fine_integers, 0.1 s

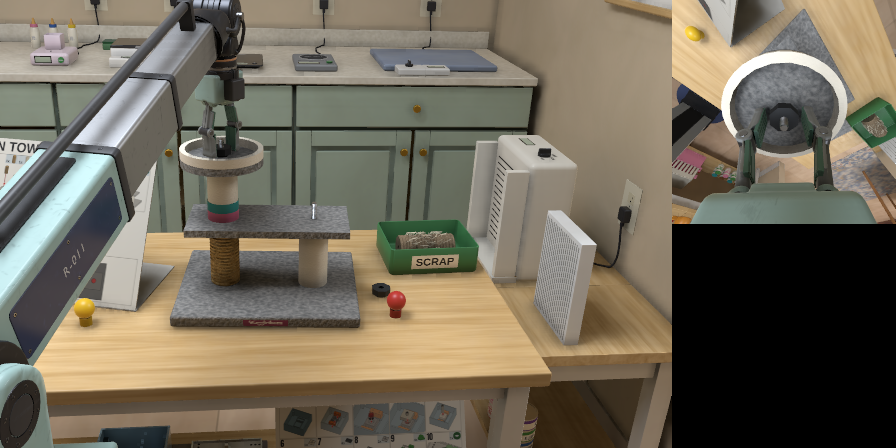R 800 -208 1017, 0 0 -100, 75 -66 0, 45. Base. Camera -460 -279 1405, 91 -10 -39, -10 -99 3
79973,-20789,101714,28597,12957,-46,4549,0,0,0

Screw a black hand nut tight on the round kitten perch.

79972,-20790,101734,23915,20331,-36,4552,2,17,0
